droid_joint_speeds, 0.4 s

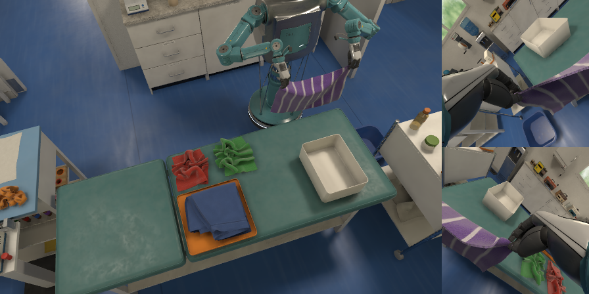R joints 75 55 -63 133 50 -92 69, 458 -207 997, 0 0 -100, 100 0 0, 1, tips 14 41 123, 21 56 125, 3 58 126. L joints 53 43 -37 133 40 -107 55, 457 207 996, 0 1 -100, -100 0 0, 0, tips 15 -45 123, 21 -52 126, 4 -51 124. Torso joints 291. Base. Camera 1551 -802 2253, -54 10 -84, 28 96 -7

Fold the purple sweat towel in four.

[-0.10, 0.06, -0.04, 0.00, -0.11, 0.11, -0.01, 1.00, 0.000, 0.000, 0.000, 0.000, 0.000, 0.000, 0.000, 0.000, 0.000, -0.11, 0.07, -0.02, -0.01, -0.07, 0.13, -0.02, 1.00, 0.000, 0.000, 0.000, 0.000, 0.000, 0.000, 0.000, 0.000, 0.000, 0.000, 0.000, 0.000, 0.000]
